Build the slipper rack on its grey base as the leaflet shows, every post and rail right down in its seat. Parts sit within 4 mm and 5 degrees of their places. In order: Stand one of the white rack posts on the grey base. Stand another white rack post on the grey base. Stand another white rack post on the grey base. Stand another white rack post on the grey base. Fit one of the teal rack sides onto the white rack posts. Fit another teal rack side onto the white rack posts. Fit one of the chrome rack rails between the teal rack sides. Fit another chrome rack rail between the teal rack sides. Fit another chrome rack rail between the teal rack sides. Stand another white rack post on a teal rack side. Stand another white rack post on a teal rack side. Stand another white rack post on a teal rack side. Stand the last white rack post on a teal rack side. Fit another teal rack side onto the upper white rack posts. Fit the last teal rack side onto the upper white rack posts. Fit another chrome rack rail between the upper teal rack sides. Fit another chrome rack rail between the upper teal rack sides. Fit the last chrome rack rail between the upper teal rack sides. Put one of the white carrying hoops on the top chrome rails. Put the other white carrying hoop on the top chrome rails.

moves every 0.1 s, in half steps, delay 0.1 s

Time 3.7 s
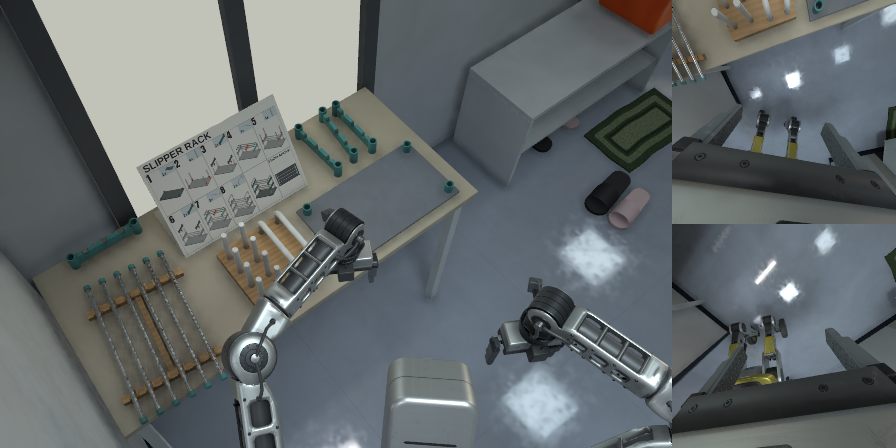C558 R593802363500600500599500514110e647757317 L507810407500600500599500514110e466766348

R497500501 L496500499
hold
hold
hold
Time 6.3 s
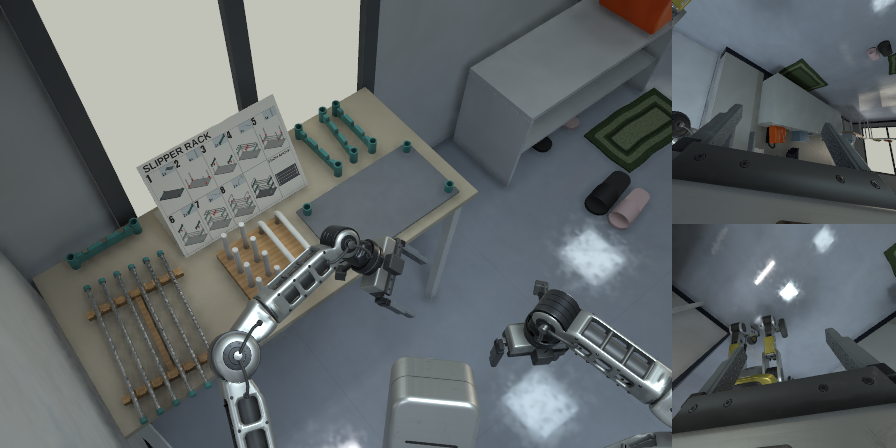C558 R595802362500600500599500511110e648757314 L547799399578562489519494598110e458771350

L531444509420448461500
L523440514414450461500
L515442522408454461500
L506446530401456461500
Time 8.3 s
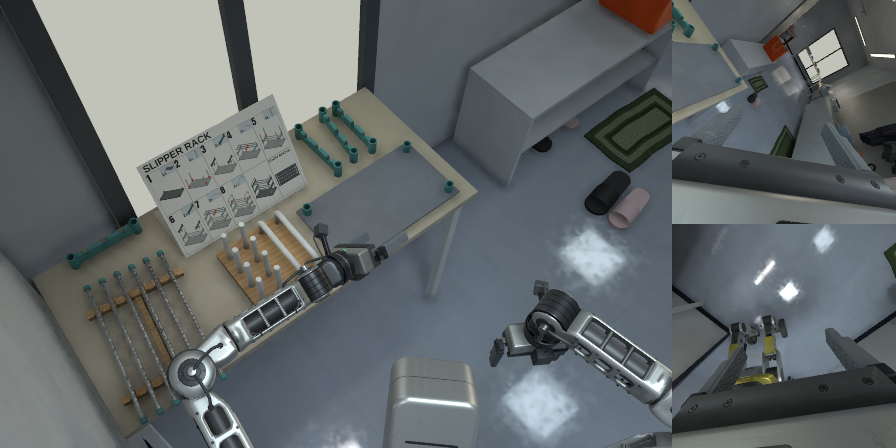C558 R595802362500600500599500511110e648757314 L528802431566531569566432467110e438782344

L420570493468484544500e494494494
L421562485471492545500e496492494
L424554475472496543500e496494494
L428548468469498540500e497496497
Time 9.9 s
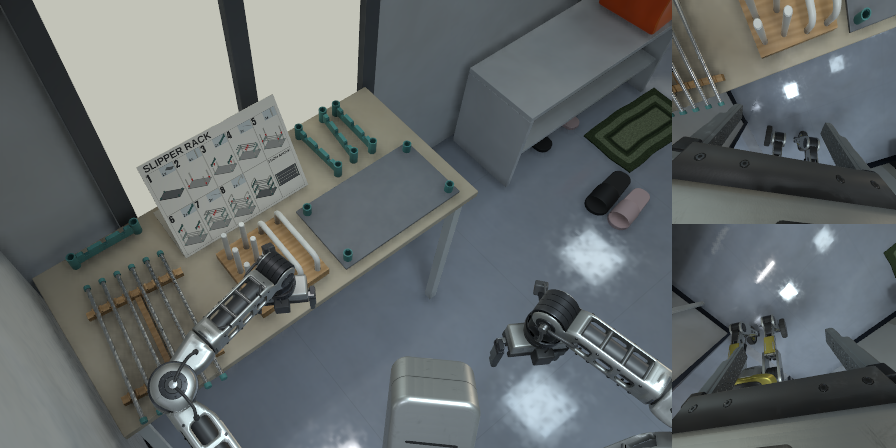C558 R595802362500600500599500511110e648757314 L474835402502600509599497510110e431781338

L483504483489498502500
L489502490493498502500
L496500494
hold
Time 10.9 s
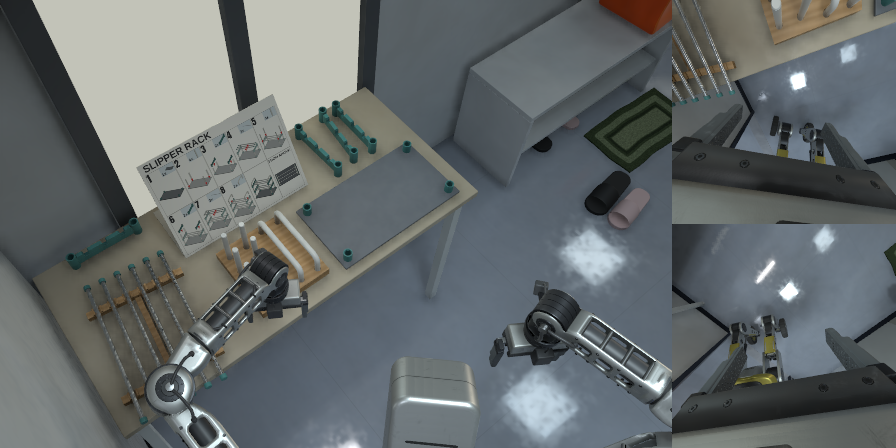C558 R595802362499600500599501510110e648757314 L470835398500600500599500512110e430782337

R479500495498520523500e512510485
R472498494496528530500e515514482
R467496492492534535500e517518481
R460490492490540541500e518522479 L500502500
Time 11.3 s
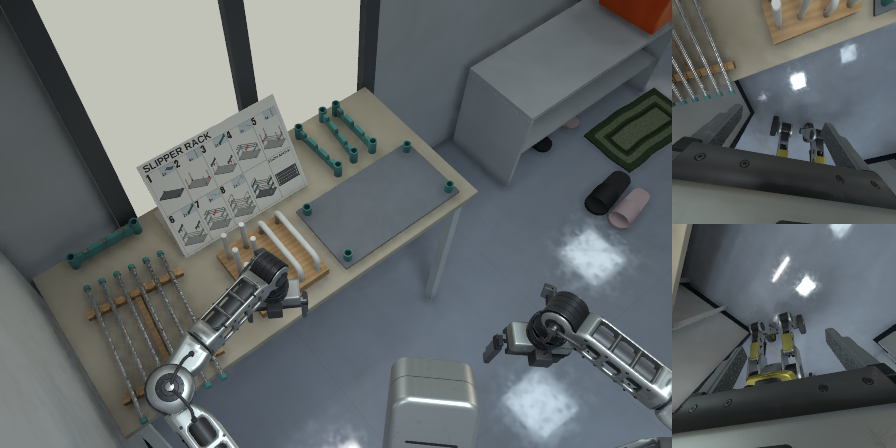C558 R590802361483599500598517495110e650759311 L470835398500600500599500512110e430782338

R453480494485544548500e521528478
R448470497481548555500e523534478
R447458500472552560500e524538479
R448446503464554566500e526544481
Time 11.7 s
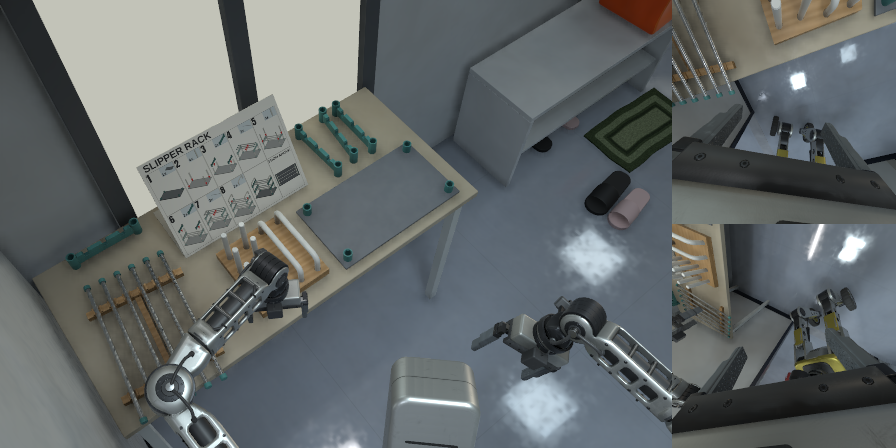C558 R581798359450587500580546462110e655765306 L470836398500600500599500512110e430782338

R451432508456556571500e525550483
R457420514447554577500e524554485
R467408520435550581500e522556491
R480402527424544583500e519558500
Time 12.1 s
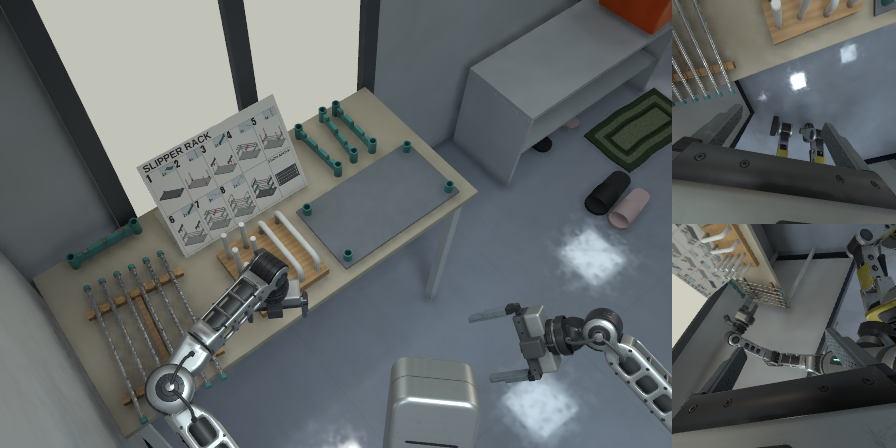C558 R570784361414551507527556422110e660774302 L470836398500600500599500512110e430782338

R492400533414536586500
R504404542405528589500e514564514
R516414550396518590500e512566519
R522430559388508588500e506560530
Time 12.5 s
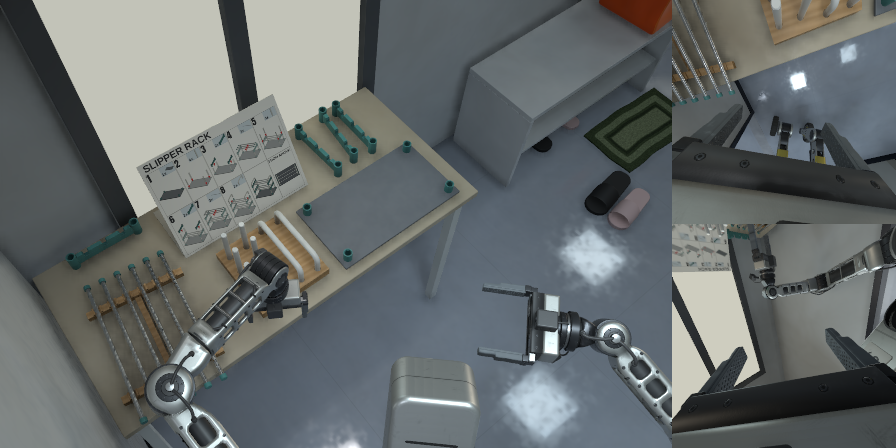C558 R568763368402497519481498402110e663787303 L470836398500600500599500512110e430782338

R521450567383498586500e503554539
R514474573380488583500e497550545
R501500575375480579500e494544553
R481526572371476571500e488532557 Le502496501
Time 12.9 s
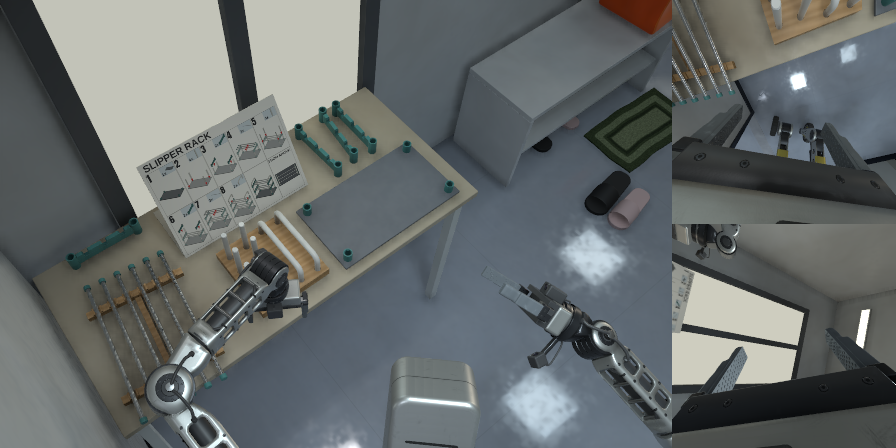C558 R572752382416462539510419442110e664799311 L470836398500600500599500512110e430782337

R460550560372472563500
R436572549363470558500
R419594531365472546500e477502566
R413608505370476531500e475490559 Le499508502
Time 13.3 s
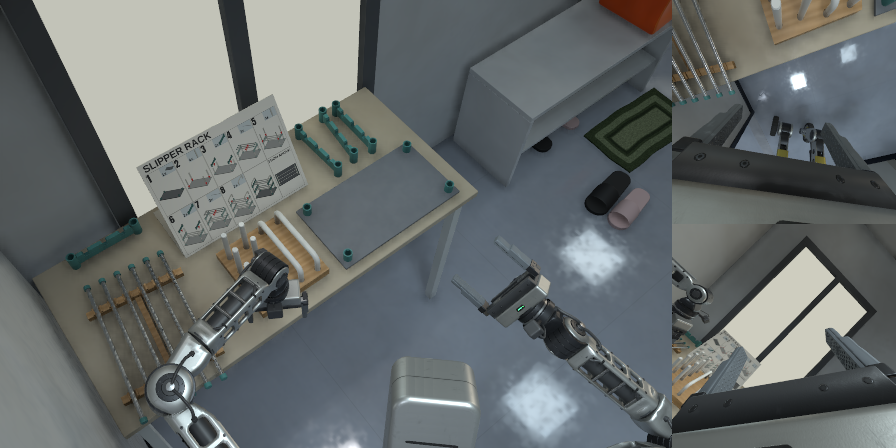C558 R565761395424471558555423533110e660804324 L470836398500600500599500512110e430781337

R413616482375482517500e473480558
R417624460382490503500e469474557 Le498504499
R431626442389498490500e467466552 Le500500500
R451626430397504478500e466460547
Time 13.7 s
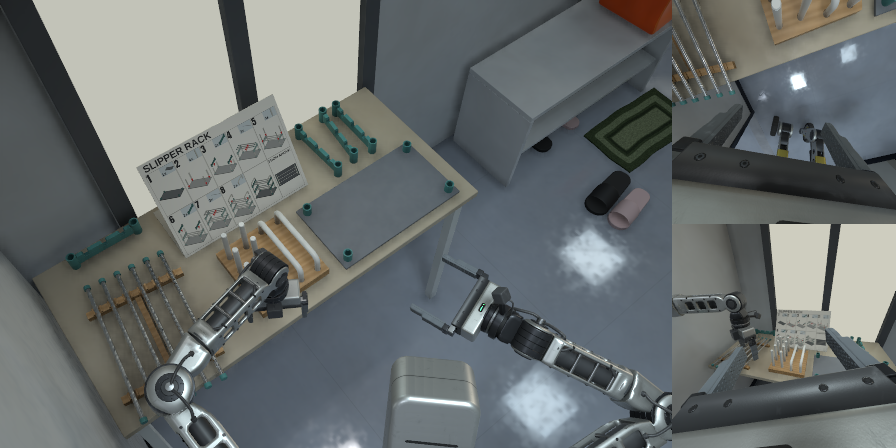C558 R548782394418508557555483582110e655801336 L470836398500600500599500512110e430782338

R472620422407510469500e468456542
R495612418418516462500e466454535
R516600419428522458500e468454529
R534588423438526455500e469452523
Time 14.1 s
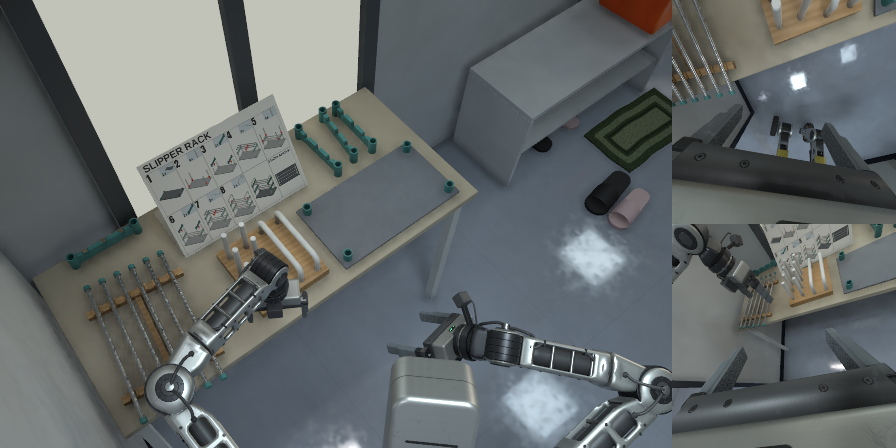C558 R539809378427557537561533572110e648792345 L470835398500600500599500512110e430782338

R546574429449526452500e471450517
R554560438457528453500e473452512
R557544446465528454500e473456510
R558532455475526457500e476462507
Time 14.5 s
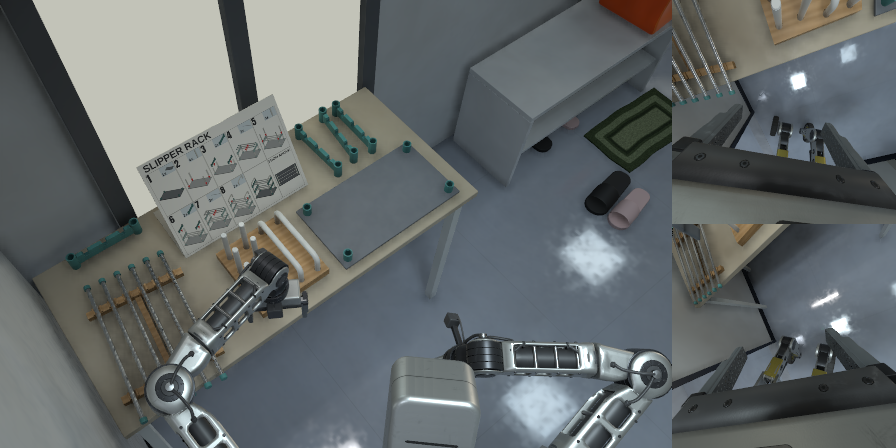C558 R548828361461591514587532538110e642782349 L470836398500600500599500512110e430782338

R554522462482522462500e479468505
R547516468486520467500e485472501
R540510476488516474500e488478498
R529504483492512480500e492482499
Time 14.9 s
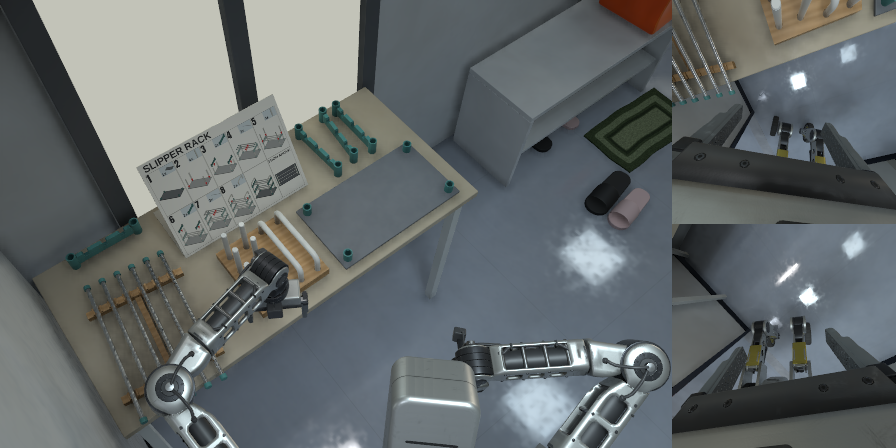C558 R560833352490599504598510518110e638775350 L470836398500600500599500512110e430782338

R519502490496508488500
R508502494498504493500
hold
hold
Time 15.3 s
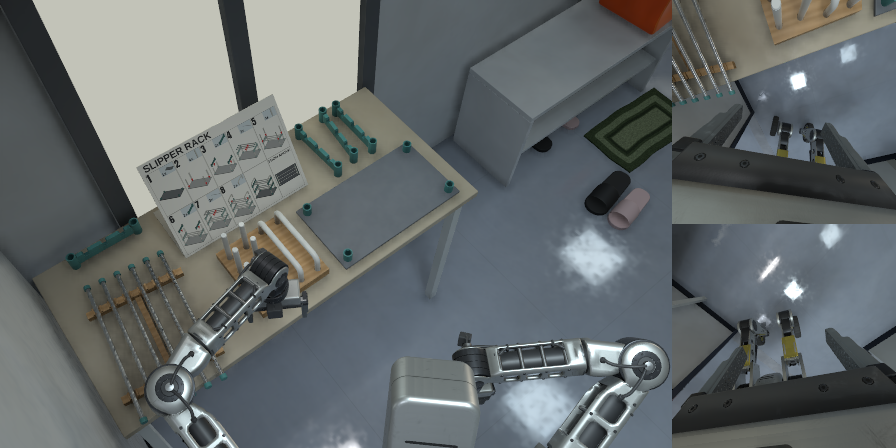C558 R564834349500600500599500511110e636772350 L470836398500600500599500512110e430782338

hold
B506500497
B517500490
B530500483
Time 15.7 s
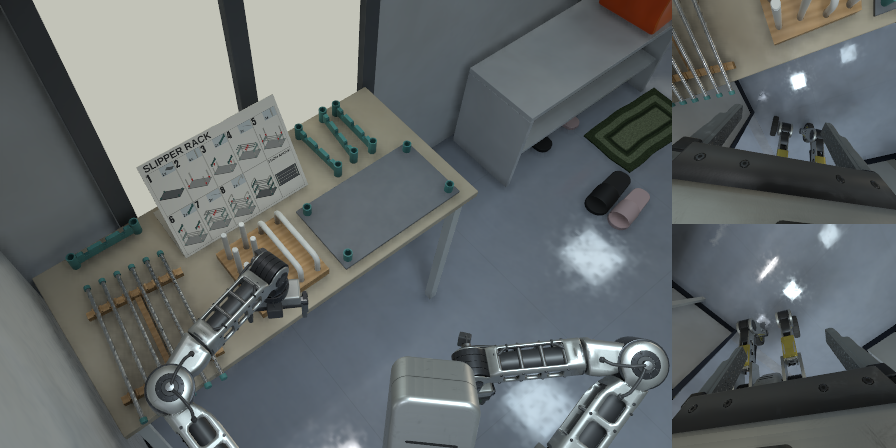C558 R564834350500600500599500511110e636772350 L470835398500600501599500511110e430782339

B542499477
R501500503 B551498471
B558498467
B563498464
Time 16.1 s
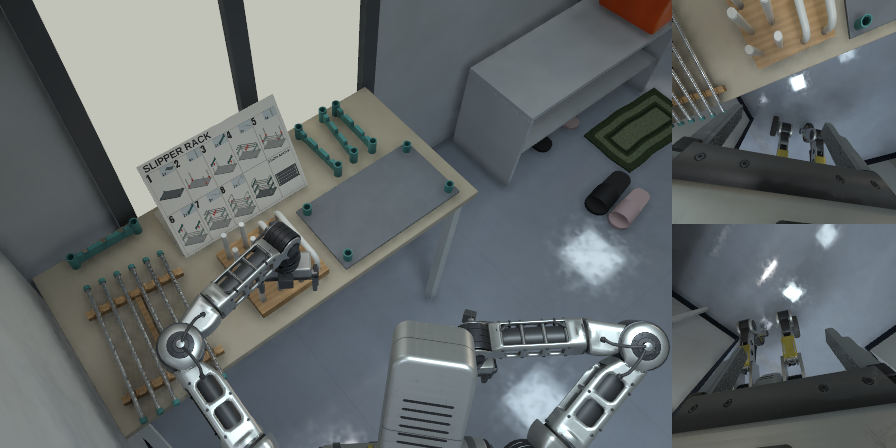C558 R567834362500600500600500506110e639772360 L476835415500600501600500506110e433782362

L501500503 B565498463
B564498463
B562498465
B557498467
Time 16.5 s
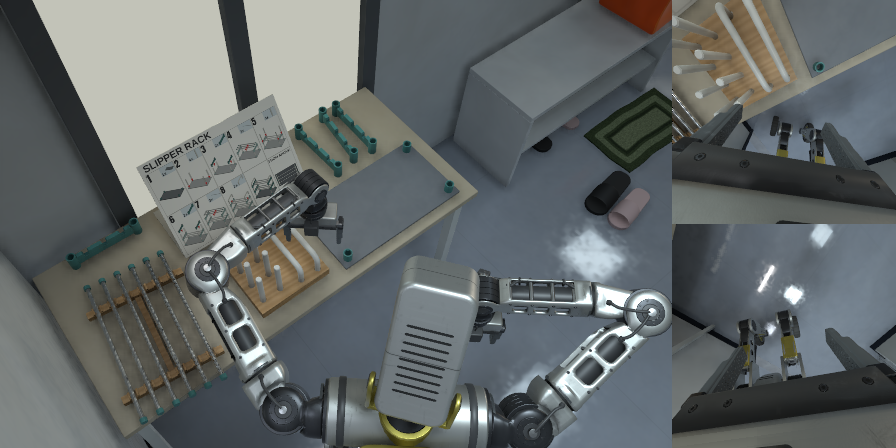C558 R575834388500600500600500494110e646772376 L491836453500600500600500494110e441782400

B549499472
L499500497 B539499477
L497498497500500500500 B528499483
B517500490
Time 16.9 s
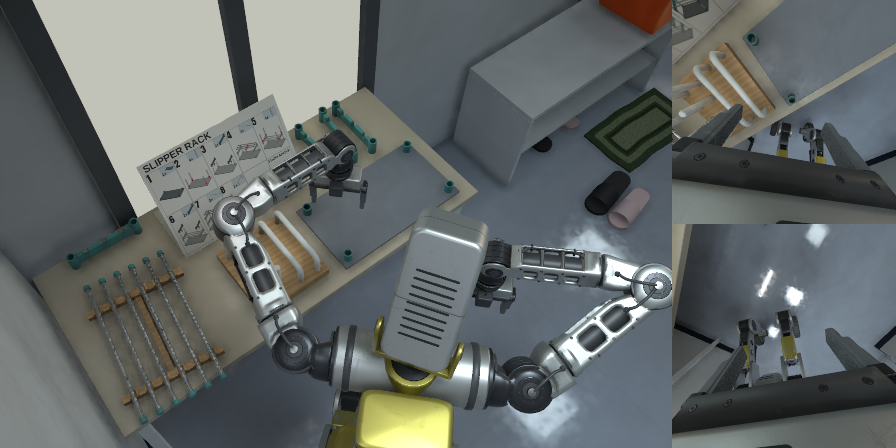C558 R583834406500600500599500485110e652772387 L505836478500600500599500485110e450782430

B507500498
B504500508
B509500519
B518501530
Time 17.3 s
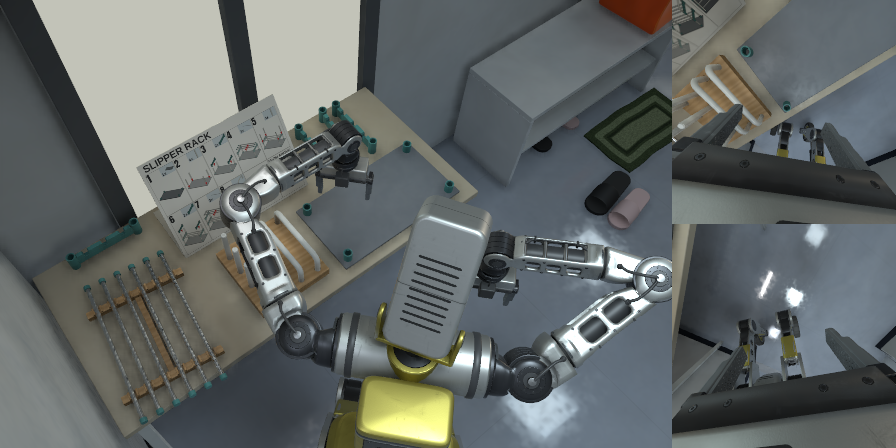C558 R584834410500600500599500484110e653772391 L507835482500600500599500484110e452782435

R498502506 L497504503 B525501540
B530501549
L498500499 B535502557
R500500500500498500500 B539502565
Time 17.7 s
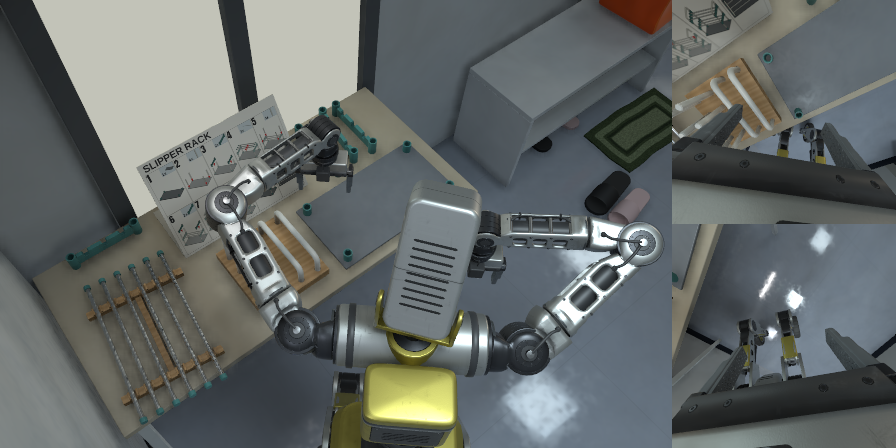C558 R578834425500600500600500495110e649772414 L492836487500600500600500496110e444782434

B542503571
R498500499 B545503576
L499500497 B547503578
B547503580
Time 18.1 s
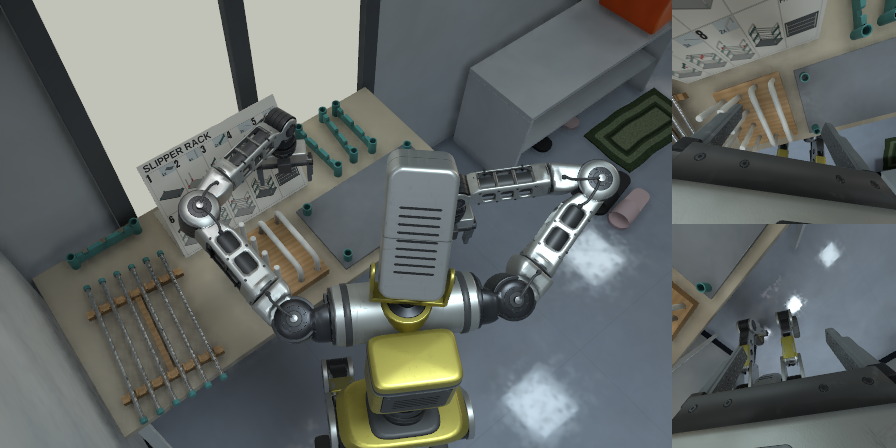C558 R565834446500600500599500514110e634772453 L470835492500600500599500514110e429782431

B547504580
B546504579
B545503576
B542503571
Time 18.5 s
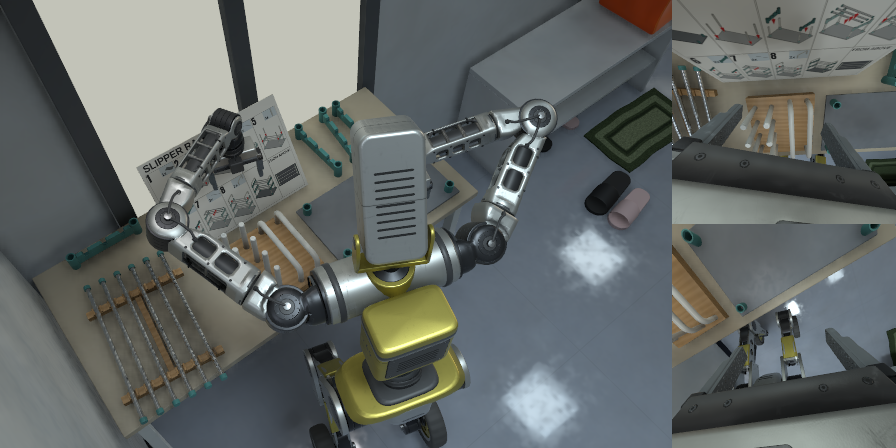C558 R539834472500600500592500540110e608772493 L435836491500600500592500539110e414782422

B538502565
L500500500 B534502557
B529501549
B524501540
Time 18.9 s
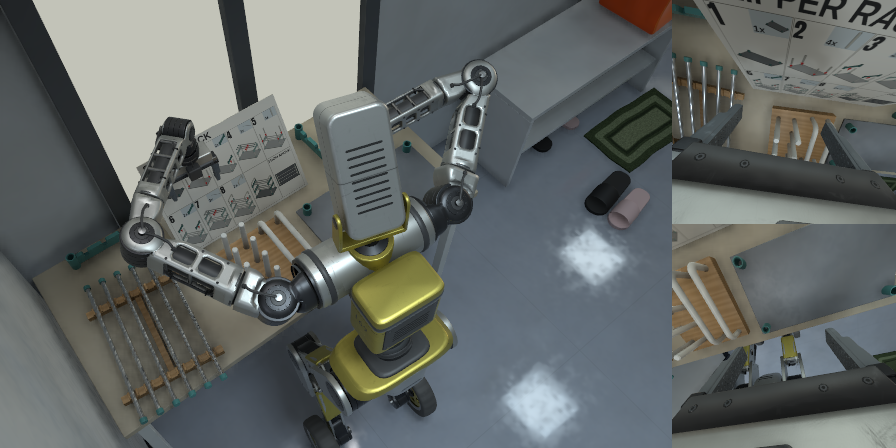C558 R516834487500600500582500557110e579772521 L410836485500600500582500557110e403782413

L502500501 B517501530
B511500519
L502498501 B505500509
R504500501
